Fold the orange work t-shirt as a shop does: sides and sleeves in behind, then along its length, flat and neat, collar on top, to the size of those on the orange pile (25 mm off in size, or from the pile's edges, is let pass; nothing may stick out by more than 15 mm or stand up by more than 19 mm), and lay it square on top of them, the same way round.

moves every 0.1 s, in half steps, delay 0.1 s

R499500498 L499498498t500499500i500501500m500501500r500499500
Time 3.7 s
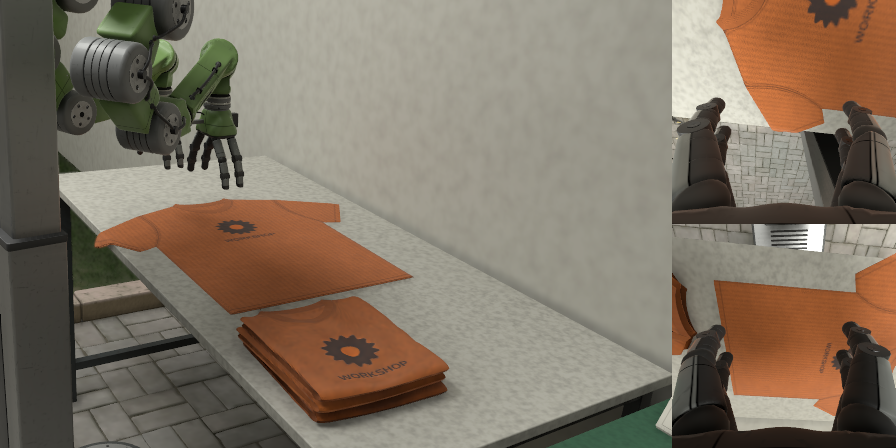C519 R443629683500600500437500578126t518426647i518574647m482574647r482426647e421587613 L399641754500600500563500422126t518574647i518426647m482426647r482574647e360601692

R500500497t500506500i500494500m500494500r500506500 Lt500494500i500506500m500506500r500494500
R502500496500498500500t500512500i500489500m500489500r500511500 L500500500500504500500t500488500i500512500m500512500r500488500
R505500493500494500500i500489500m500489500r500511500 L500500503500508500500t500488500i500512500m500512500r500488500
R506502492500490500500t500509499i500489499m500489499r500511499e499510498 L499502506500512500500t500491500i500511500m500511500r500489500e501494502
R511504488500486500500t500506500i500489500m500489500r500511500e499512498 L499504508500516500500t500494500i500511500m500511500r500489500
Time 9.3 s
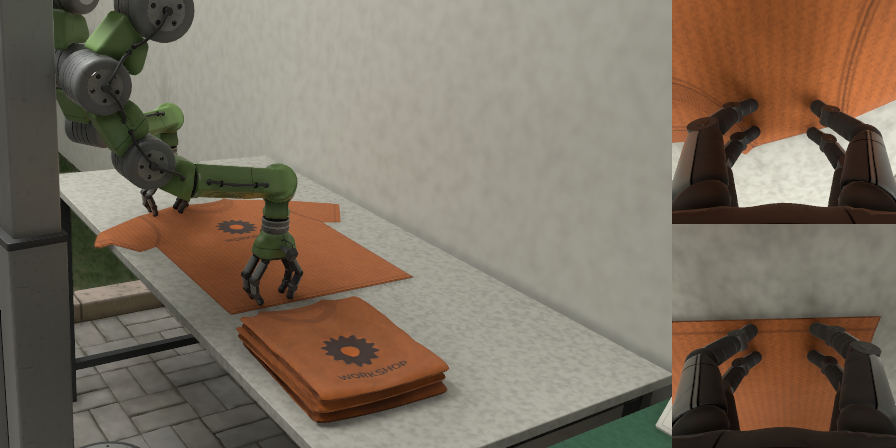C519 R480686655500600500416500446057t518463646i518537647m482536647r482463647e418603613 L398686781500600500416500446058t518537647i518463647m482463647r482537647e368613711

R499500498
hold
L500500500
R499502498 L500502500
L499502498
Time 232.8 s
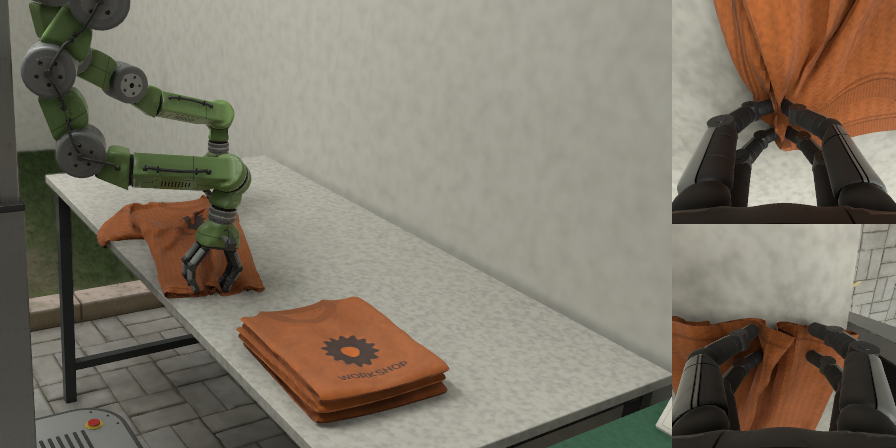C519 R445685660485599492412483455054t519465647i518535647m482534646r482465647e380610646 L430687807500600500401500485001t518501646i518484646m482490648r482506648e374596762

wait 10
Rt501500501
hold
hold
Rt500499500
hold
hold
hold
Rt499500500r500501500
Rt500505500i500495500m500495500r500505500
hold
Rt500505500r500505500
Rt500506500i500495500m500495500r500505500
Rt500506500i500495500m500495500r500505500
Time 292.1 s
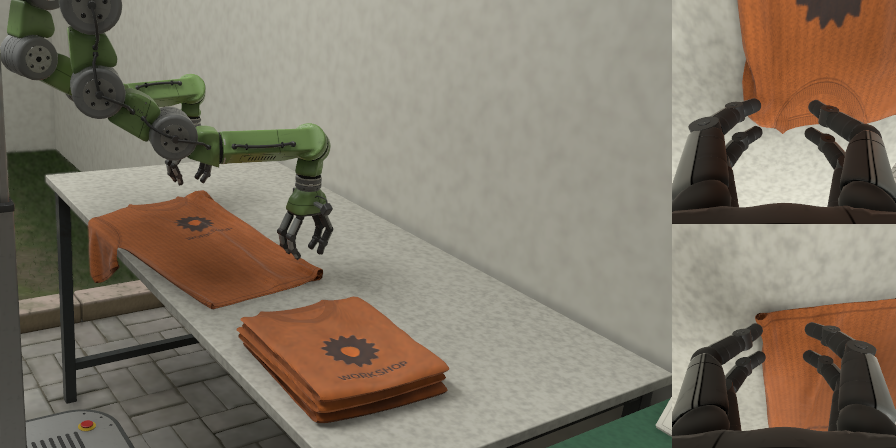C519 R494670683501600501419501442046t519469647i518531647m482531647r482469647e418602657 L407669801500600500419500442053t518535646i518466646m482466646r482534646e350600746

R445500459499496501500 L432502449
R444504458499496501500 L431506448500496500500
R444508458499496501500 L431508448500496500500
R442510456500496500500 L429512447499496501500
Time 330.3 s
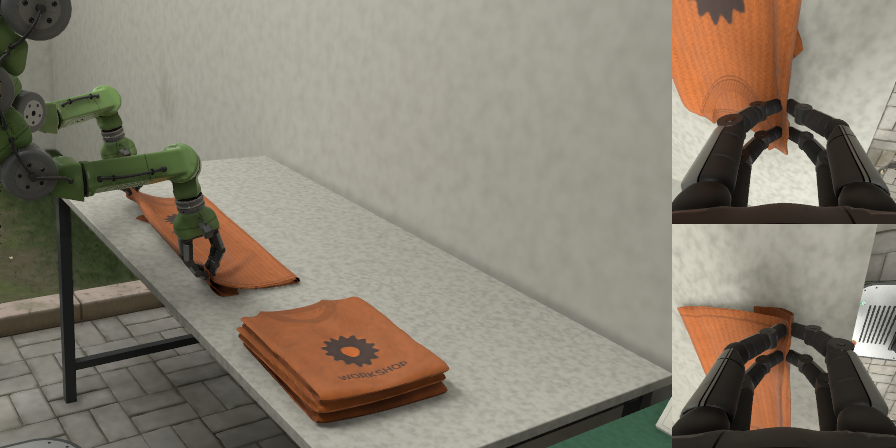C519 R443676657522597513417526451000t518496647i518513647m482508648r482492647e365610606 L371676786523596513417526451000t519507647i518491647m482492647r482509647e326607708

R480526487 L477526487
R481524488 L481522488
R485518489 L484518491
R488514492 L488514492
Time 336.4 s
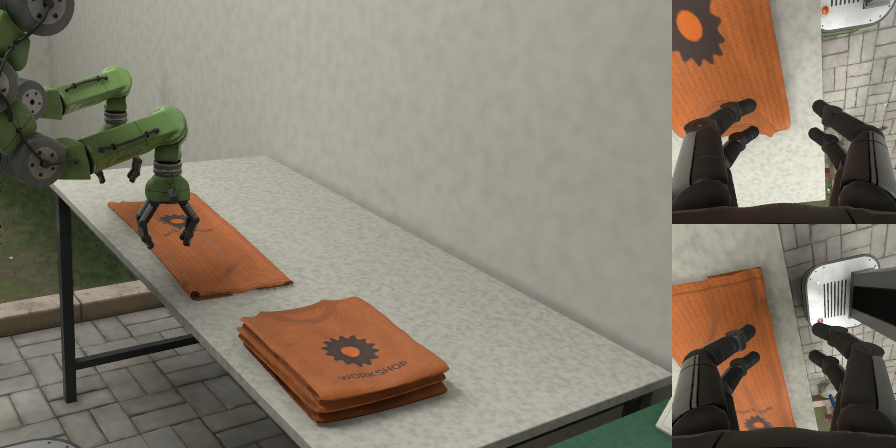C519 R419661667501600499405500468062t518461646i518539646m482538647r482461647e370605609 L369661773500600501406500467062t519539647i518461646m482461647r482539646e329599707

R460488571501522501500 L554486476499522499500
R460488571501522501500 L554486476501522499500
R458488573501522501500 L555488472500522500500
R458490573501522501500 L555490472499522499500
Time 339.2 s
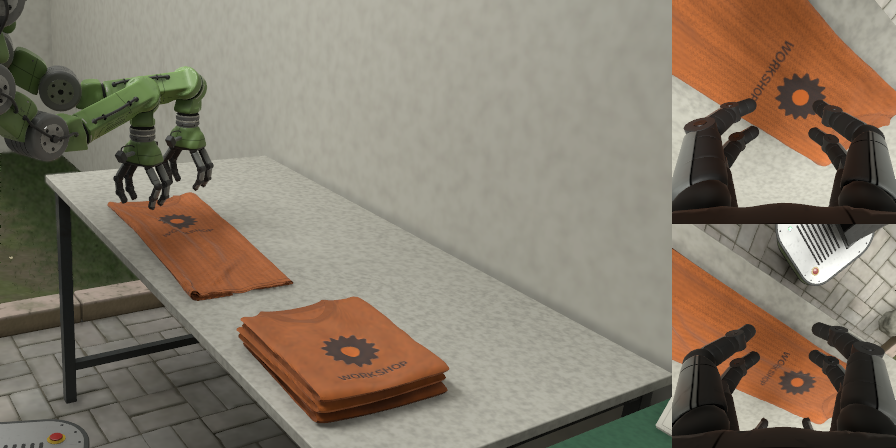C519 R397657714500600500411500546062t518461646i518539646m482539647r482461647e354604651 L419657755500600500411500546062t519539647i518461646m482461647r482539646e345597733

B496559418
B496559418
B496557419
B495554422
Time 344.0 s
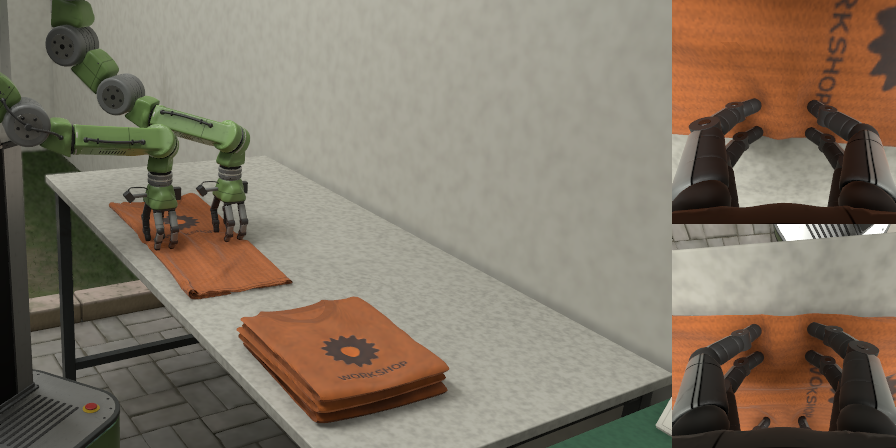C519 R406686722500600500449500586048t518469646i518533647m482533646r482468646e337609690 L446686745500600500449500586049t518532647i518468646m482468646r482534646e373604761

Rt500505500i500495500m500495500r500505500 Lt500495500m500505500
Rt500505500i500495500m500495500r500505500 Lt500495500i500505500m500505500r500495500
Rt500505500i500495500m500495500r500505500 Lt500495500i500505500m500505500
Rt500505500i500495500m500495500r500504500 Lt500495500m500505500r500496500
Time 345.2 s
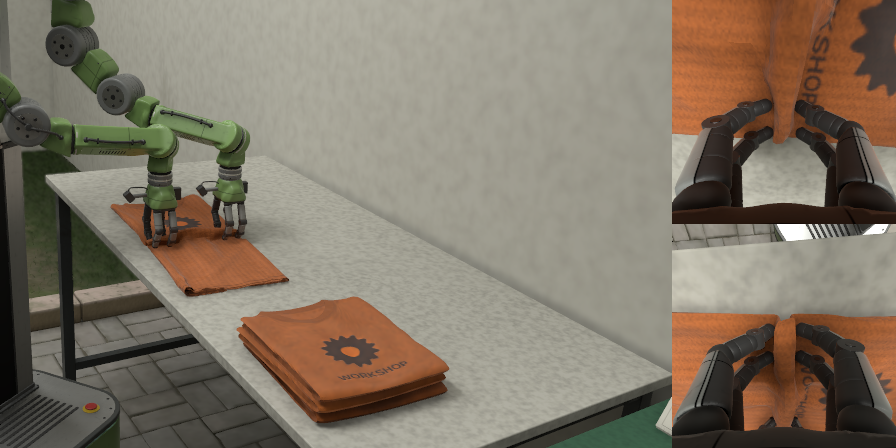C519 R406686722500600500449500586019t518485647i518519647m482520646r482480646e337609690 L446686745500600500449500586022t518517646i518480646m482481647r482522646e373604762

Rt500506500i500494500m500495500r500504500 Lt500496500i500504500m500505500r500496500
Rt500506500i500494500m500494500r500505500 Lt500496500i500504500m500505500
Rt500506500i500494500m500494500r500505500 Lt500496500i500504500m500505500r500496501
Rt500507499i500493499m500494500r500505500 Lt500495500i500505500m500506500
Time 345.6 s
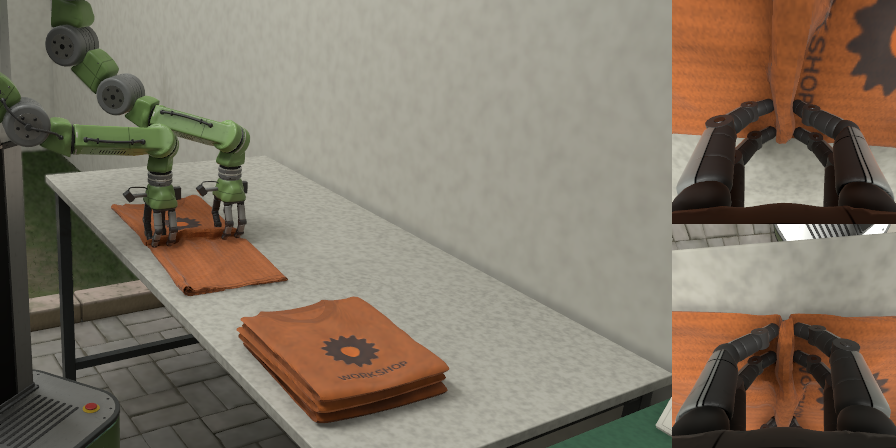C519 R406686722500600500449500586012t518489648i518517648m482516647r482484647e337609690 L446686745500600500449501586015t518514646i518483646m482485647r482519646e373604762

Rt500502499i500497499m500493499r500505500 Lt500495500i500505500m500506500r500496501
Rm500492499r500506500 Lt500495500i500505500m500506499r500495500
Rm500492499r500506500 Lt500494500i500506500m500507499r500494500
Rt500504499i500496499m500496499r500503499 Lt500494499i500507499m500507499r500494499
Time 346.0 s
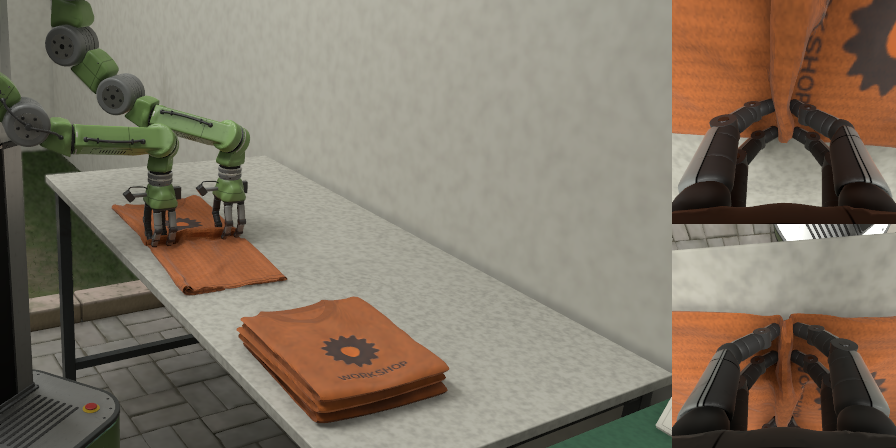C519 R406686722500600500449500586011t518489648i518516648m482513648r482486648e337609690 L446686745500600500449501586010t518510647i518485647m482488647r482516647e373604761

Rt500513494i500482493m500483492r500516492 Lt500499499i500504499m500507499r500494499
Rt500523488i500469484m500470482r500529483 Li500502499m500508499r500494500
Rt500528483i500462476m500462475r500537476 Lm500503499
Ri500463477 Lt500497499i500504499m500505498r500497499
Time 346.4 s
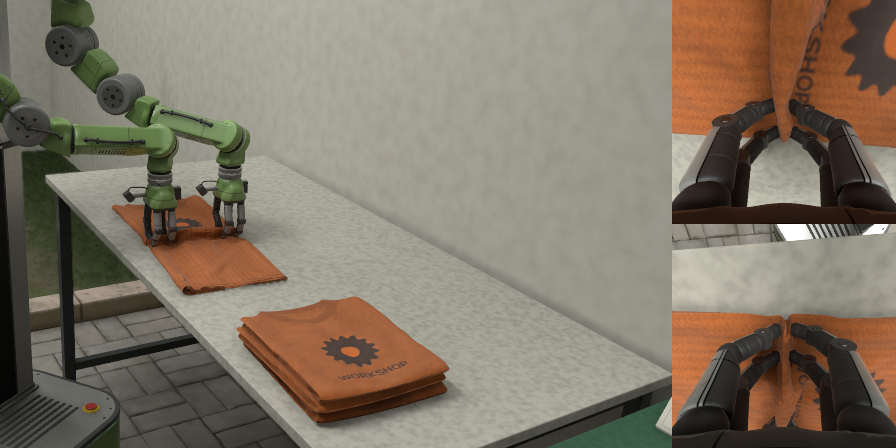C519 R406686722500600500449500586006t518492647i518513646m482511647r482489646e337609690 L446686745500600499449501586009t518511647i518486648m482490648r482514648e373604761

Ri500464478m500464477r500535478 Lt500488495i500518492m500518491r500484492
Rt501526484 Lt500479489i500531483m500531481r500471483
Lt500474485i500537477m500538474r500464477
hold
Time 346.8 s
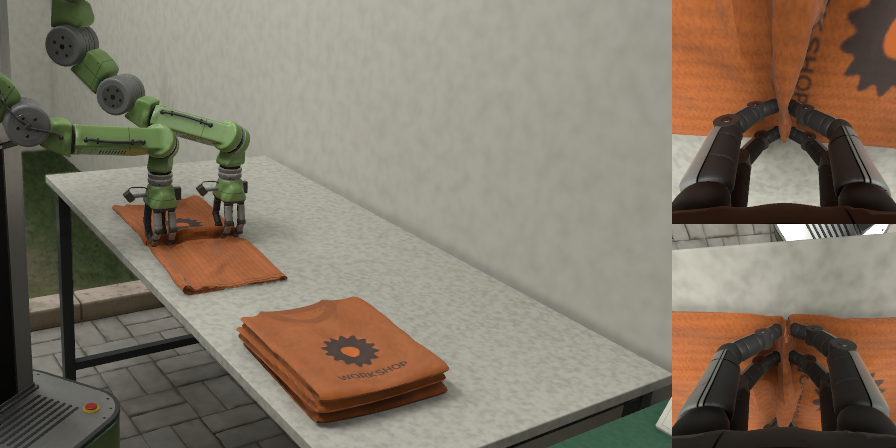C519 R406686722500600500449500586005t518492647i518513646m482511647r482489646e337609690 L446686745500600500449500586003t518508646i518489646m482492647r482511646e373604761

hold
hold
Lm500536476
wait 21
R495502497 L498502498
R497500494 L498498498
R499494494 L499494496
R501488492 L501488494
R502480489498500498500 L505478491
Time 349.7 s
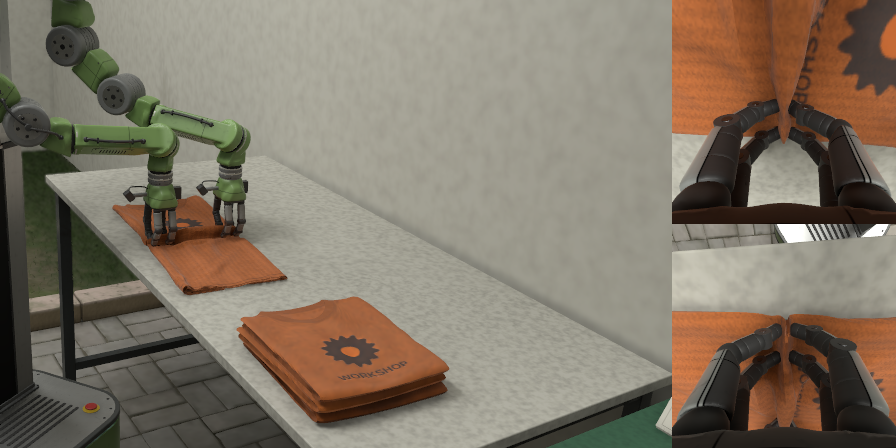C519 R406685721500600500449500586005t518492647i518513646m482511647r482490646e337609689 L446685745500600500449500586003t518508646i518489646m482492647r482511646e373604761

R504474489 L506472491500502498500
R508468488498502498500 L508468488498502498500
R509464484498502498500 L510462486
R511458482 L514456485498500498500
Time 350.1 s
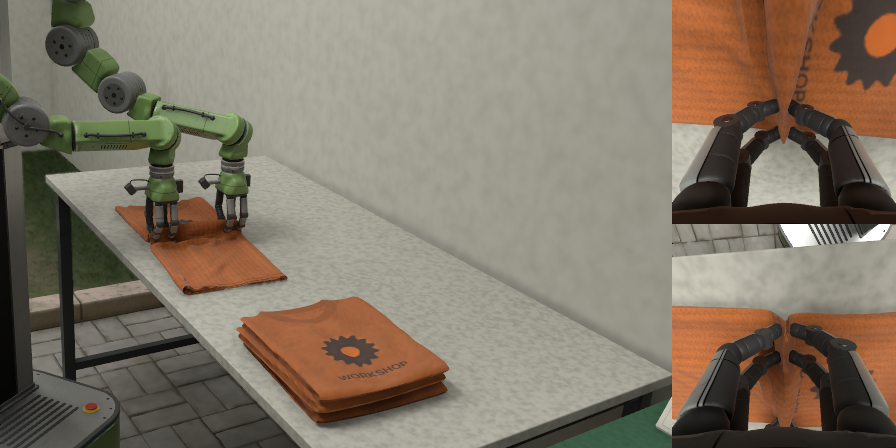C519 R408679719501600499449502586005t518492647i518513646m482511647r482490646e337608689 L448679743501600499449501586003t518508646i518489646m482492647r482511646e374602761

R513454479495500497500 L515454481495500497500
R516450477493500497500 L517450479493500497500
R516448477491500497500 L518444476493500495500
R518444476491502495500 L518442476493500495500
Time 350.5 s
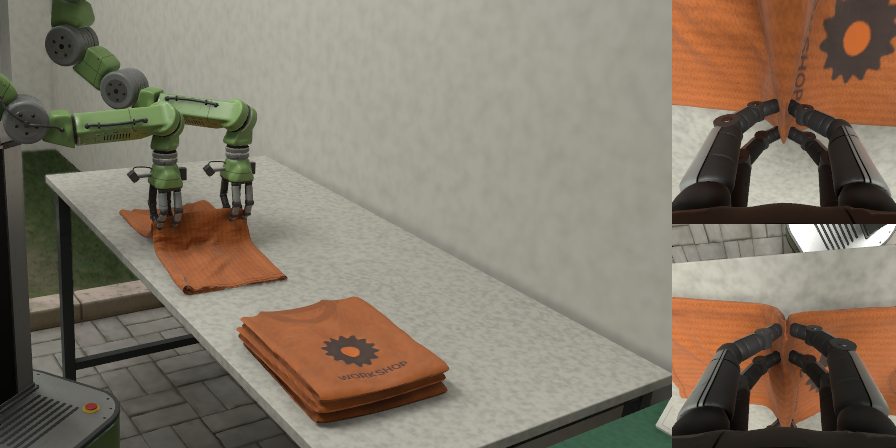C519 R411669714503600495449506586005t518492647i518513646m482511646r482490646e338606688 L452669738503600495450506586003t518508646i518489646m482492647r482511646e375599760

R518444475491502494500 L518444476491500495500
R518444475491500494500 L518444475491500495500
R518444475491500495500 L518444475491500495500
R516444477491500495500 L518444476491500495500
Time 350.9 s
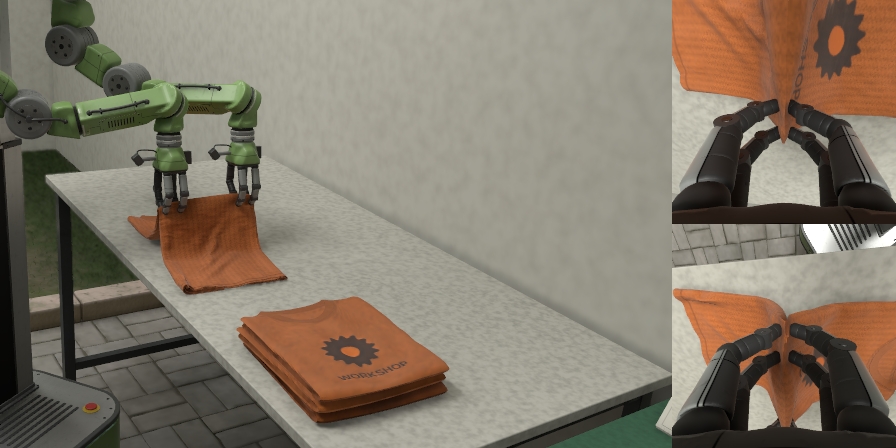C519 R416657709507599489450513585005t518492647i518513646m482511646r482489646e340603688 L457657733507599489450513585003t518508646i518489646m482492647r482511646e378595759

R516444477491500495500 L518444476491500494500
R516444477489500496500 L518442476491500494500
R518444476491500495500 L516442477491500495500
R518442475491502494500i500465479 L516442477491500495500
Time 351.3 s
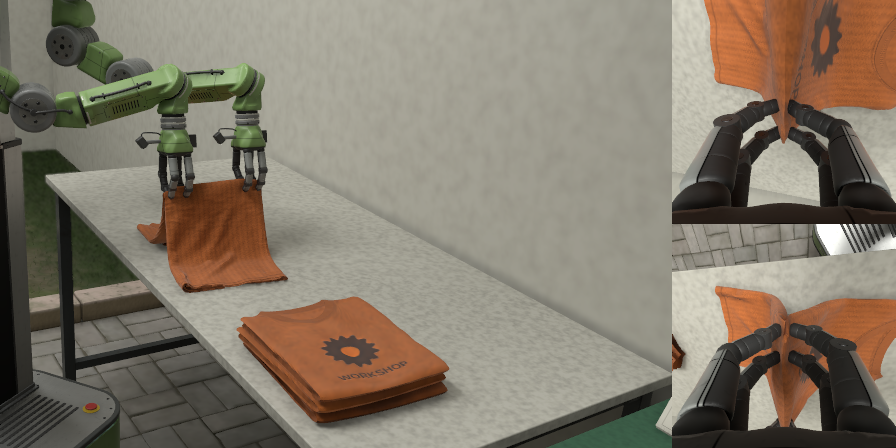C519 R420645704510598483450520584005t518492647i518512646m482511646r482489646e342599689 L461645728510598483450520584003t518508646i518489646m482492647r482511646e380592758

R516442475491502495500 L518442475491500495500
R514442477491500495500 L516442475491500495500
R514442477491500495500 L514440477491500495500
R513442479491500495500 L513442479493500495500r500466479
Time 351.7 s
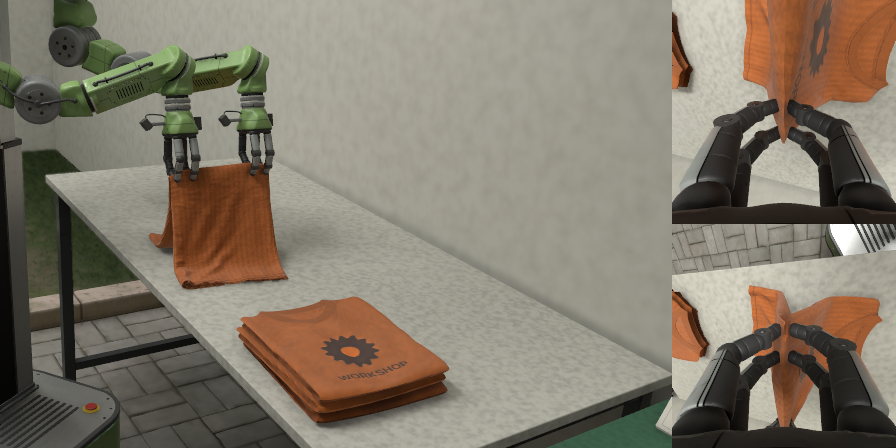C519 R424633699513596477451526583005t518492647i518512646m482511646r482489646e345594689 L465633723514596477451527583003t518507646i518489646m482492647r482511646e383587757

R511442482491500494500 L511442482493500495500
R509444484491502494500 L507442484491500495500
R506448487491502495500t500527484 L504446487491500495500e512488498
R504452489493500495500 L504452489493500495500
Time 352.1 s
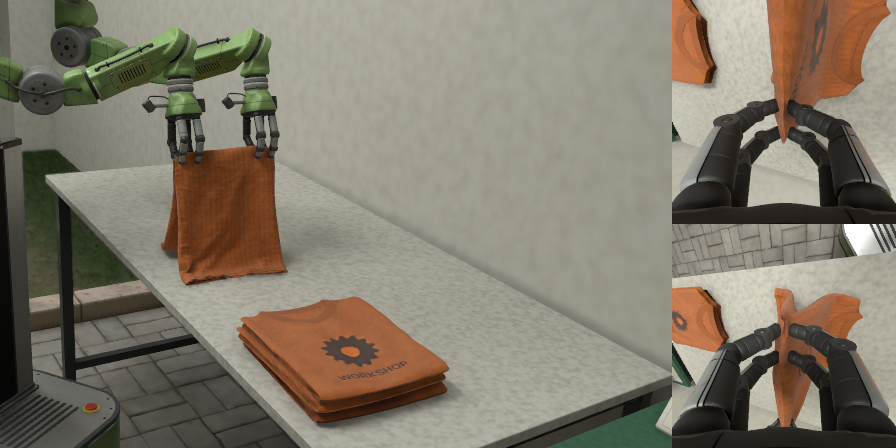C519 R427622696517594471452533581005t518491647i518512645m482510646r482489646e347588690 L468622720517594471452533581003t518507646i518488646m482492647r482511646e385583757

R503458491493500497500 L503458491493500497500
R501464492493500497500 L503462491493500497500
R501468494495500497500 L501466494495500497500
R499474494495500497500 L499472496
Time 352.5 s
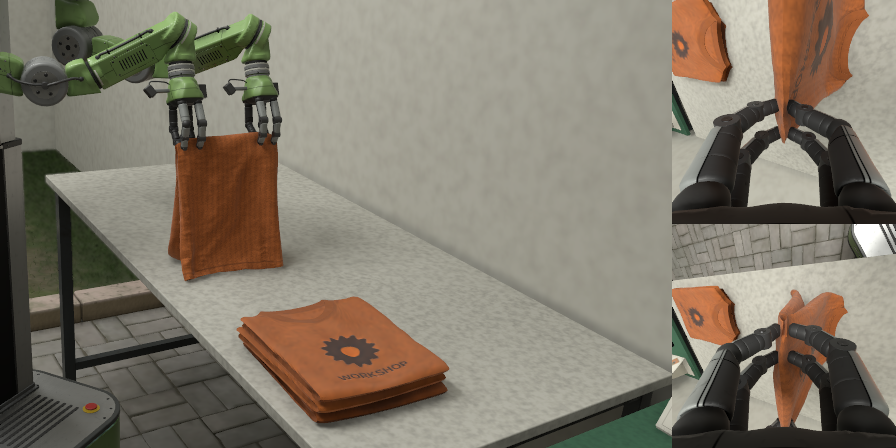C519 R428614694519593468453537580005t518491647i518512645m482510646r482489647e348584690 L469614718519593468453538580003t518507646i518488646m482492647r482511646e386581757

R497478496 L497478496498500498500
R497486496 L497486496
R498492498m500465478 L498492498498502498500
R498494498 L498494498
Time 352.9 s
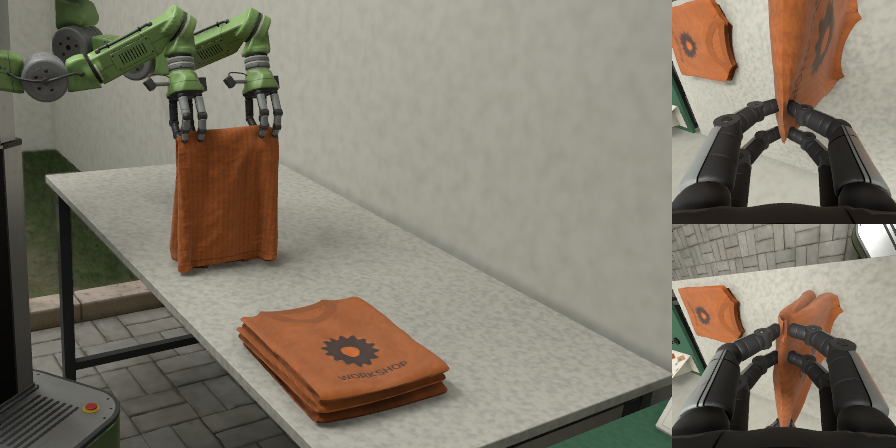C519 R428611693519592467453539579005t518491647i518512645m482510646r482489647e348583690 L469611718520592466453539579003t518507646i518488647m482492647r482511646e386580757

hold
hold
hold
hold
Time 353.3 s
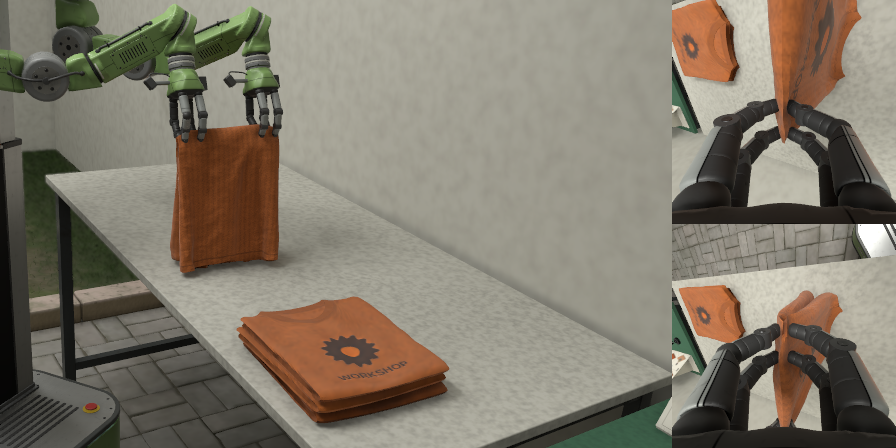C519 R428611693519592467453539579005t518491647i518512645m482510646r482489647e348582690 L469611718520592466454539579003t518507646i518488647m482492647r482511646e386580757

hold
R495498497 L496498499
hold
hold
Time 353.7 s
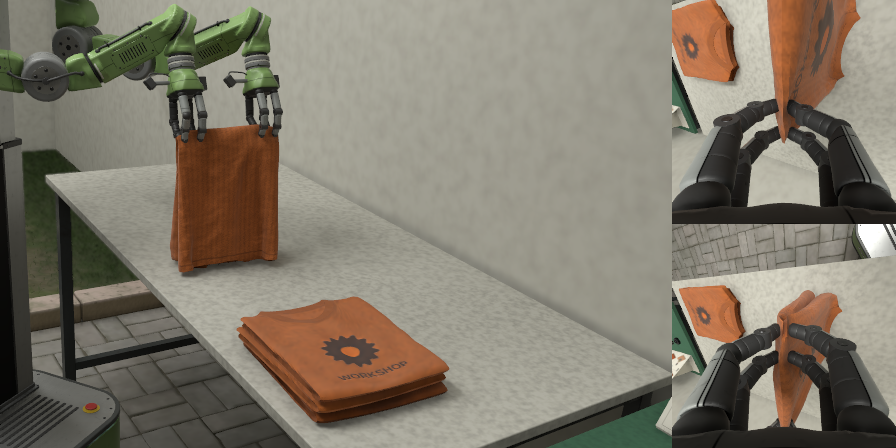C519 R428611693519592467453539579005t518491647i518512645m482510646r482489647e348583690 L469611718520592466454539579003t518507646i518488647m482492647r482511646e386580757

hold
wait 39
R497500496 L497500496
R499500494 L499500494
R502502489 L502502487
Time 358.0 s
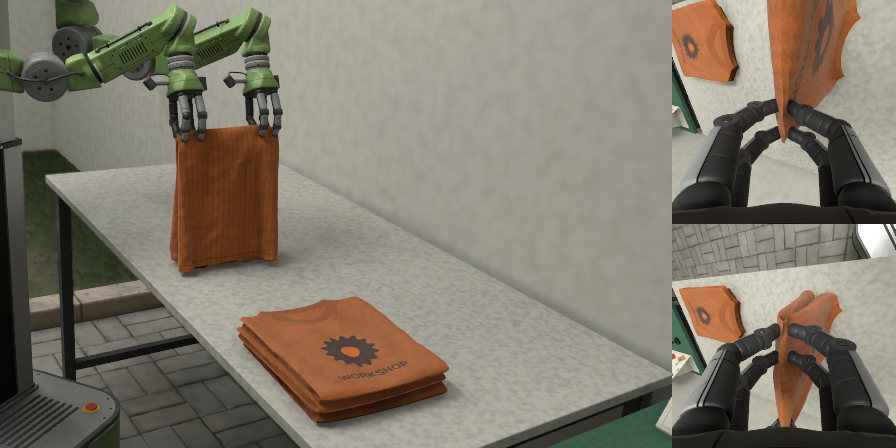C519 R428611693519592467453539579005t518491647i518512645m482510646r482489647e348583690 L469611717520592466454539580003t518507646i518488647m482492647r482511646e386580757

R505504485 L505504483
R508510478 L508508478
R512512474 L512510476
R515514469 L515514469
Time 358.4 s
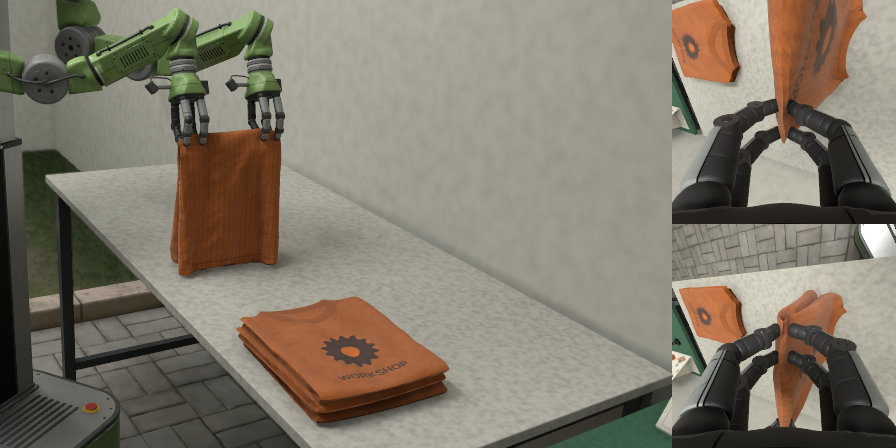C519 R430613689519592467453539579005t518491647i518512645m482510646r482489647e350584689 L471613713520592466454539580003t518507646i518488647m482492647r482511646e389580755

R516516467500500498500 L516516467
R516518465 L516518467
R516518467 L516518465500498500500
R516520467 L516518465
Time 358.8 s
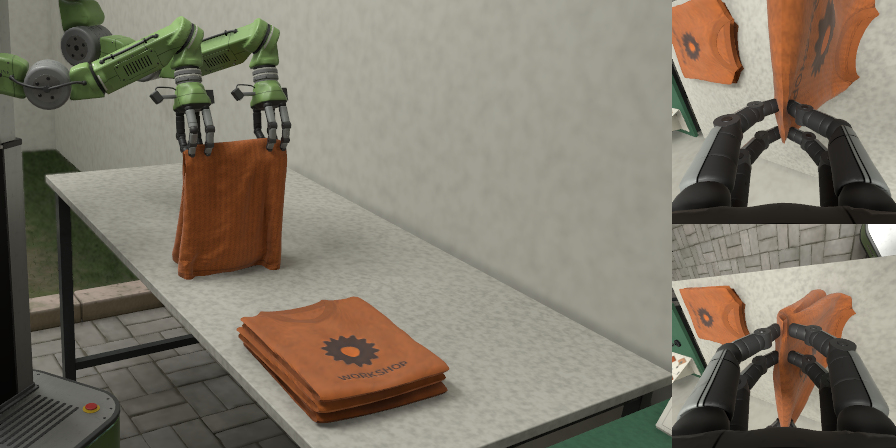C519 R435617682520592467453539579005t518491647i518512645m482510646r482489647e352586686 L476617706519592466453539579003t518507646i518488647m482492647r482511646e393579751

R514520467502500500500 L516518467502500500500
R514520467 L514520467
R516522467502500500500 L515522469502500500500
R514522467502500502500 L515522469502500500500
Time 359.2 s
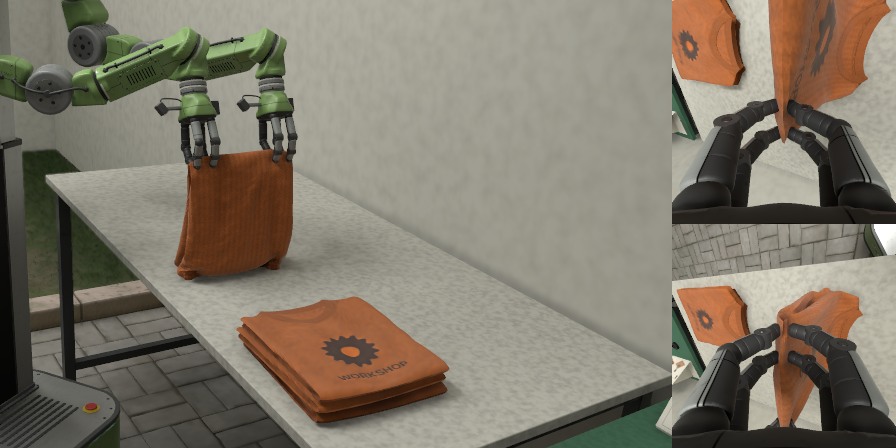C519 R439622675519593468453537580005t518491647i518512645m482510646r482489647e354588683 L480622699519593468453537580003t518507646i518488646m482492647r482511646e397578747

R515522469 L515522469502500500500
R512522474502500500500 L514522473502500500500
R510522476502500500500 L510520478
R507516481 L505516483502500502500
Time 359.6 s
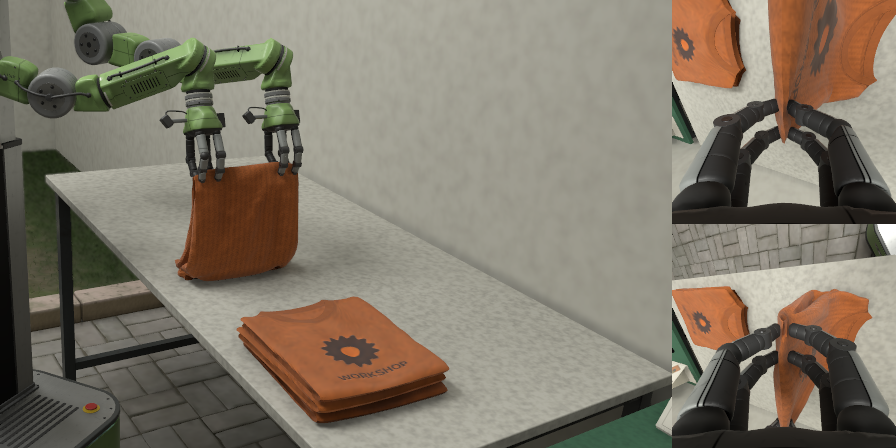C519 R442627669518594470452535580005t518491647i518512645m482510646r482489647e356589681 L483627693518594469453535581003t518507646i518488646m482492647r482511646e401576743

R505512485502502500500 L503512485
R503508491 L502506489
R499504496500500500500 L501502494
R498500498
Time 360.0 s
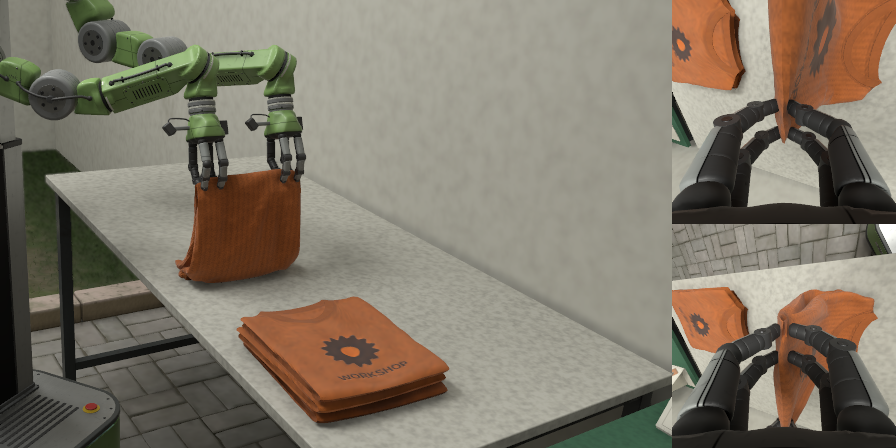C519 R443629667517594470453534581005t518491647i518512645m482510646r482489647e357590680 L484630691517594470453534581003t518507646i518488646m482492647r482511646e403575741

hold
hold
L496498501
hold
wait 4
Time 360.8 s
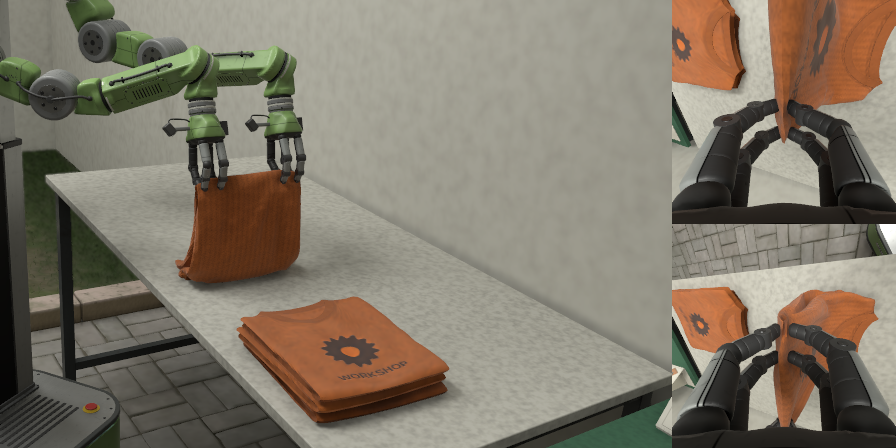C519 R443630667517594470452534581005t518491647i518512645m482510646r482489647e357590680 L484630691517594470453534581003t518507646i518488646m482492647r482511646e403575741

hold
R496498501 L496498503 B501499500
R494498503 L494498503
R493498505 L493498505 B503498500
R493498505 L491498508 B504497500
R491498508 L492498510 B505497500
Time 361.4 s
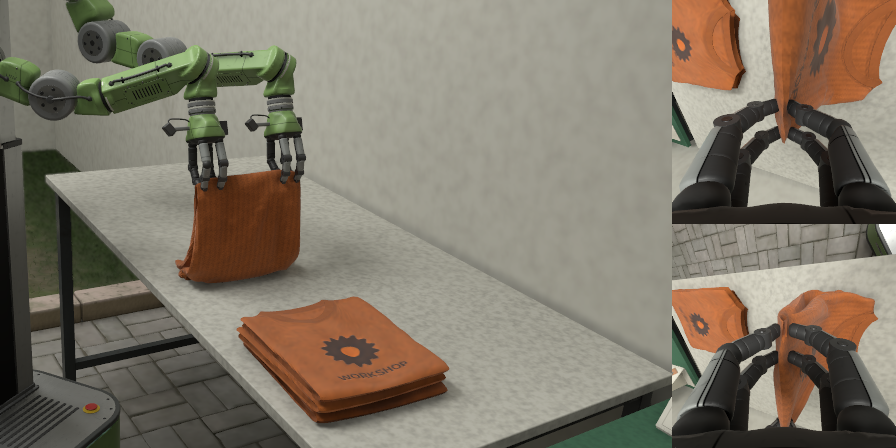C519 R443629667517594470452535581005t518491647i518512645m482510646r482489647e357590679 L484630691517594470453534581003t518507646i518488646m482492647r482511646e403576741

R490500510 L492498510 B505496500
R488500514 L488498512 B506495500
R486498515 L486498515 B507495500
R486496515 L485498517 B508495500
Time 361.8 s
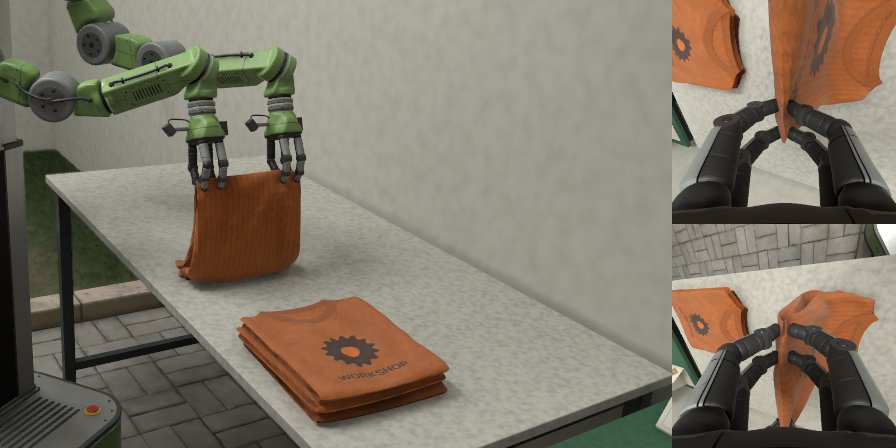C519 R443630667517594470452535581005t518491647i518512645m482510646r482489647e357591677 L484630691517594470453534581003t518507646i518488646m482492647r482511646e402578740

R485498517 L485498519 B509494500
R485500521 L485498519 B510492500
R483500521 L483498519 B511492500
R483498519 L481498522 B512492500
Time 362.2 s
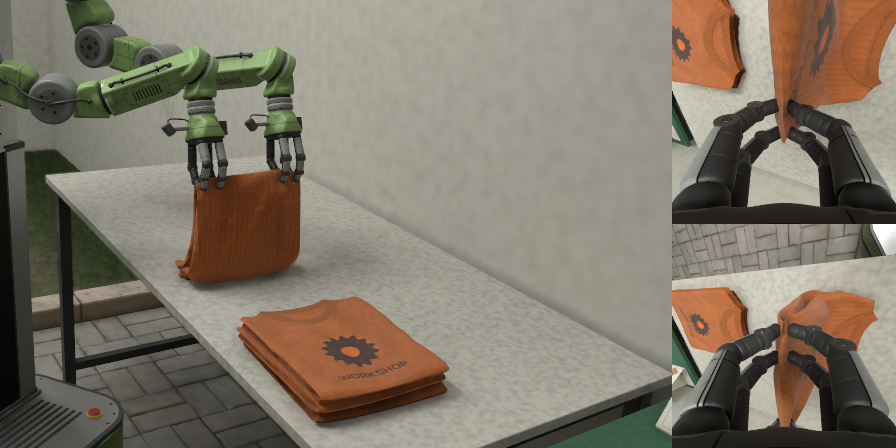C519 R443630667517594470452535581005t518491647i518512645m482510646r482489647e358591676 L484630691517594470453535581003t518507646i518488646m482492647r482511646e402579739

R479498522 L482498524 B512492499
R480498526 L482498525 B512491499
R480498526 L480498526 B513491500
R478498526 L478498526 B513491500
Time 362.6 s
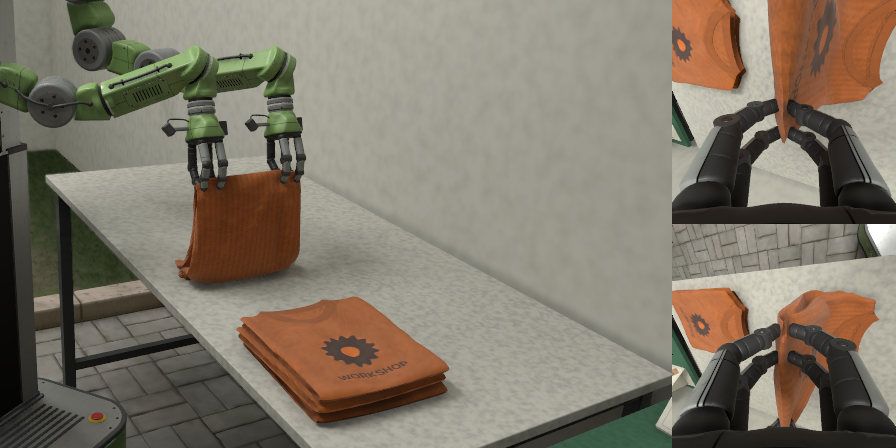C519 R443630666517594470452535581005t518491647i518512645m482510646r482489646e359592671 L484630691517594470453535581003t518507646i518488646m482492647r482511646e401582736

R478498526 L478500526 B514490500
R479500528 L479500528 B514490500
R479498528 L479498528 B514490500
R478498526 L478498526 B514490500
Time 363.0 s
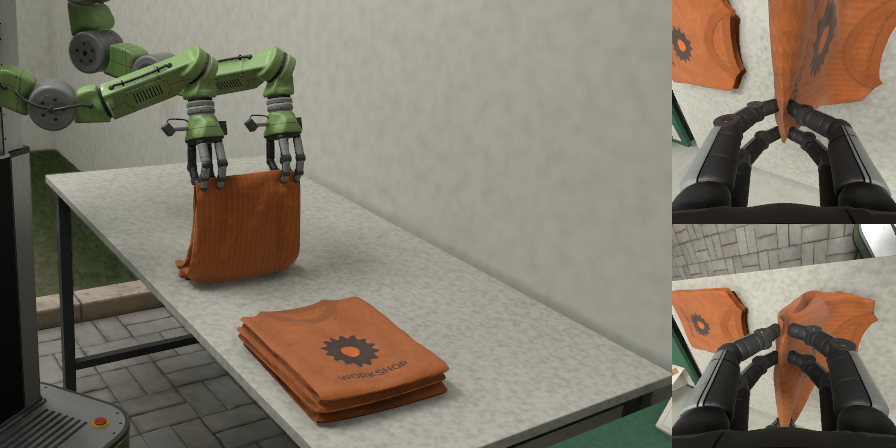C519 R443630667517594470452535581004t518491647i518512645m482510646r482489646e360593667 L484630691517594470453535581003t518507646i518488646m482492647r482511646e401585734

R479498528 L479498528 B514489500
R479498528e489494508 L477498529e491506508 B515490500
R478498526 L477498529e486516513 B514490499
R478500526 L479498528e484514513 B514490499
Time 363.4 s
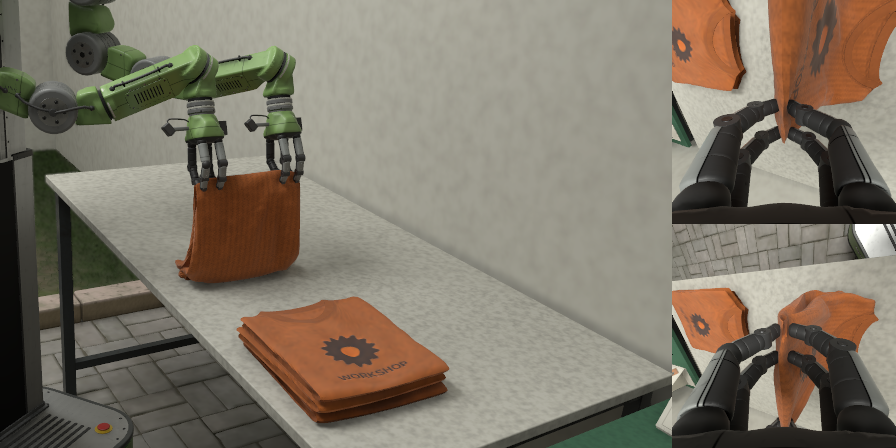C519 R443629666517594470452535581004t518491647i518512645m482510646r482489646e361592662 L484629690517594470453534581003t518507646i518488646m482492647r482511646e401587730

R479500528e495504505 L479502528e482508513 B514490500
R479496528 L480496526e484502511 B514490500
R480498526 L480498526 B513490500
R480500524 L480498524 B513491500
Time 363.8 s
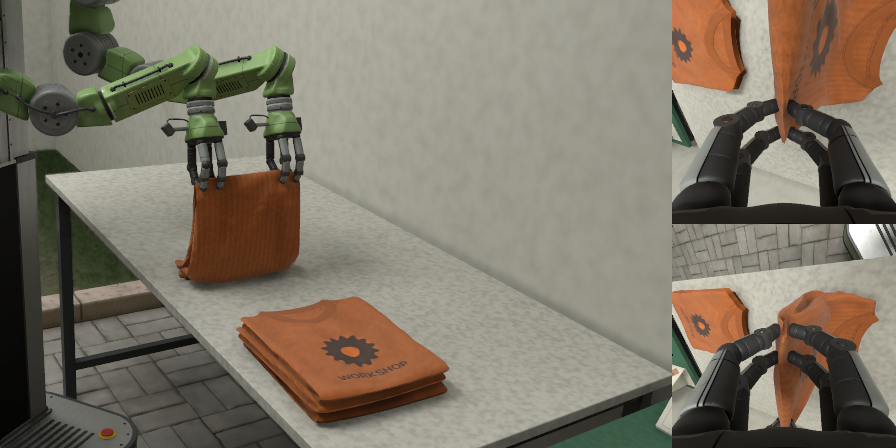C519 R443630666517594470453535581004t518491647i518512645m482510646r482489646e363593658 L484630690517594470453535581003t518507646i518488646m482492647r482511646e400589727

R480498524 L480498522 B513492500
R482498522 L482500524 B512492500
R483500521 L484498523 B511492500
R483500521 L483498521 B510492500
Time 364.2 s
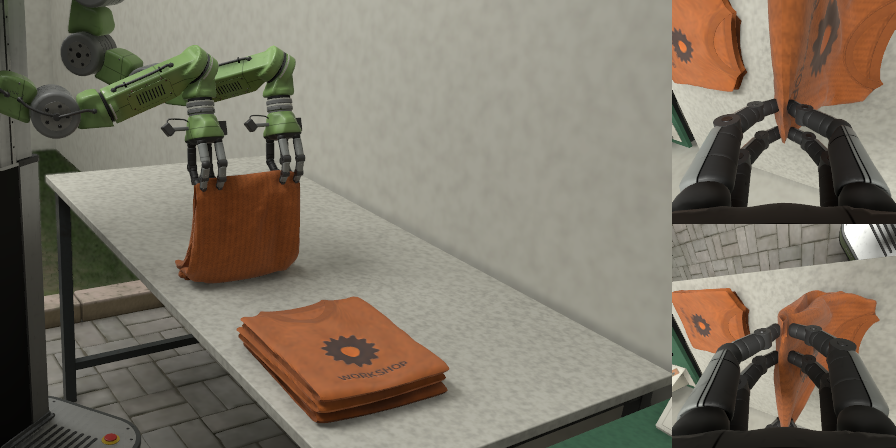C519 R443630666517594470452535581004t518491647i518512645m482510646r482489646e364593654 L484630690517594470453535581003t518507646i518488646m482492647r482511646e400590724

R483498519 L483498517 B509493500
R485498517 L485498517 B509494500
R486498515 L486498515 B508494500
R488498514 L488498514 B507495500
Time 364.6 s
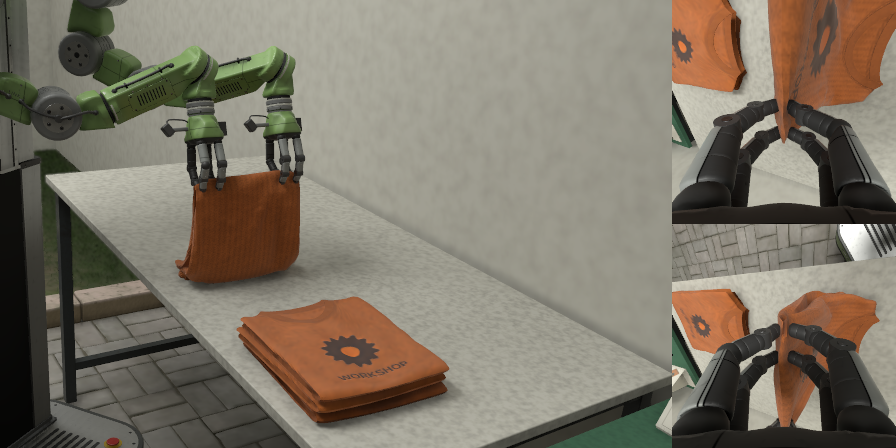C519 R443630666517594470453535581004t518491647i518512645m482510646r482489646e366593651 L484630690517594470453535581003t518507646i518488646m482492647r482511646e399590722

R490498512 L490498512 B506495500
R490498510 L490498510 B506496500
R489498508 L492498510 B505497500
R491498506 L493498505 B504498500
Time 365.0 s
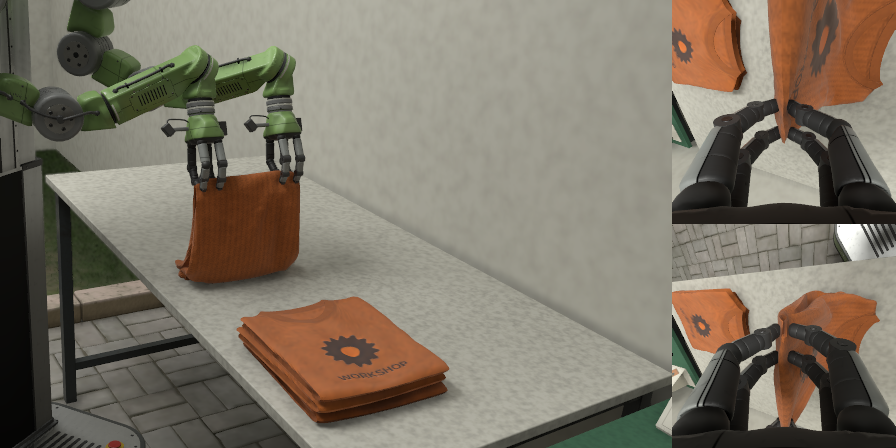C519 R443630665517594470452535581004t518491647i518512645m482510646r482489646e367593649 L484630689517594470453534581003t518507646i518488646m482492647r482511646e399591720

L494498503
R496500503 L494498503 B501499500
hold
hold
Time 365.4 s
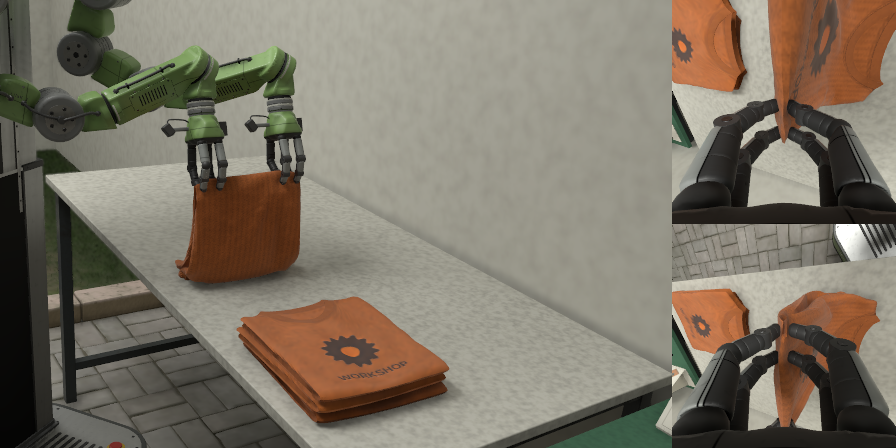C519 R443630665517594470452535581004t518491647i518512645m482510646r482489646e367593649 L484630690517594470453534581003t518507646i518488646m482492647r482511646e399591720

hold
hold
hold
hold
hold
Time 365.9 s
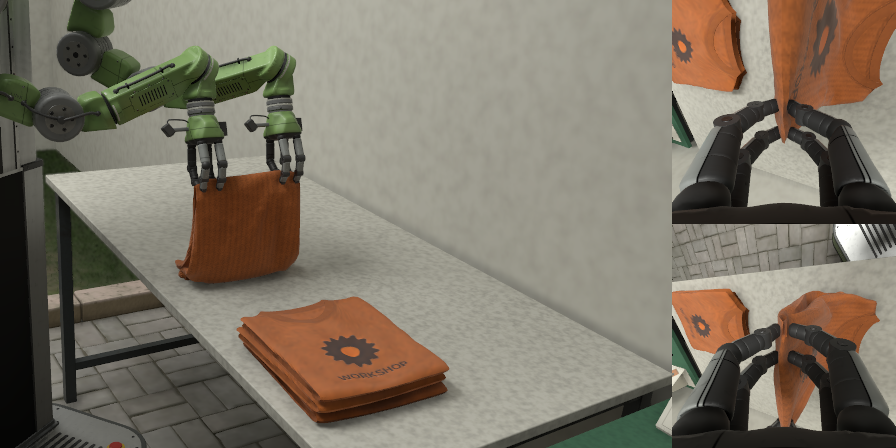C519 R443630665517594470452535581004t518491647i518512645m482510646r482489646e367593649 L484630690517594470453534581003t518507646i518488646m482492647r482511646e399591720

R497500496 L498500498
R499502494502500500500 L499502496
R502508489 L502506489502498500500
R506512487502500500500 L505510485
R511516480502500502500 L511516480502500502500
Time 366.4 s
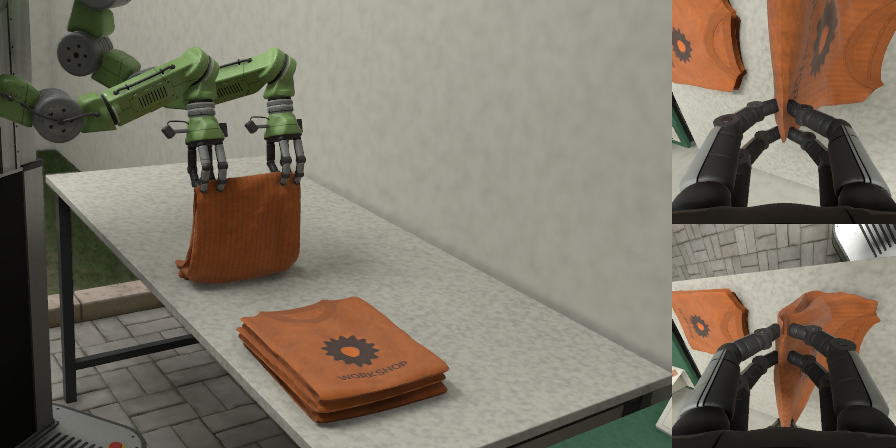C519 R443631664517594471452534581004t518491647i518512645m482510646r482489646e367594648 L484631688517594471452534581003t518507646i518488646m482492647r482511646e400591719

R512520476504500501500 L514520475502500502500
R515526471504500501500 L515526471504500501500
R518530466504500501500 L517530469507500503500
R520534464505500503500 L518532464507500503500
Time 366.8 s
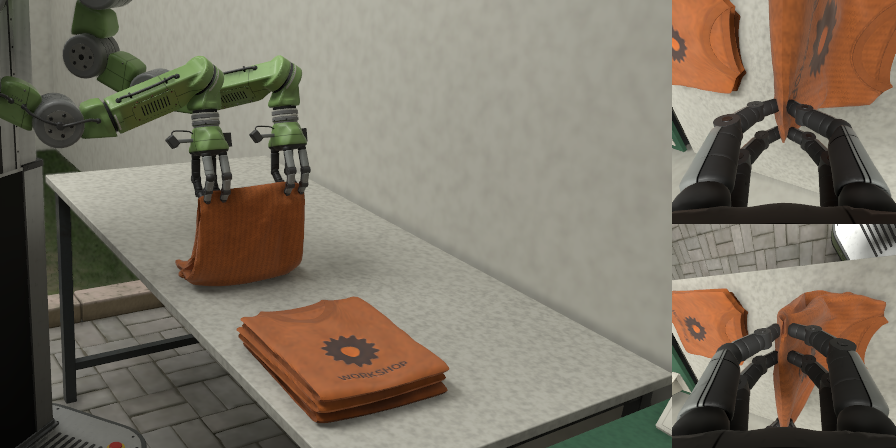C519 R447636659515595473452531582004t518491647i518512645m482510646r482489646e369597646 L488636683516595474452531582003t518507646i518488646m482492647r482511646e405591716

R520536462507500503500 L520534462504500501500
R520536462506500501500 L520536462504500501500
R520536462506500501500 L520536464505500503500
R518538464507500503500 L520536464507500503500
